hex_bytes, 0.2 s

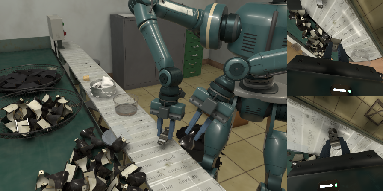R 81 487 716, -5 99 -12, 90 -1 -43, 30. L 143 382 568, -46 88 -12, 77 33 -55, 19. Camera 1278, 0 42 91, 100 -1 0

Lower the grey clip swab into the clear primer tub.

8A769D6CF8158398CCFFF800800800800800800FED
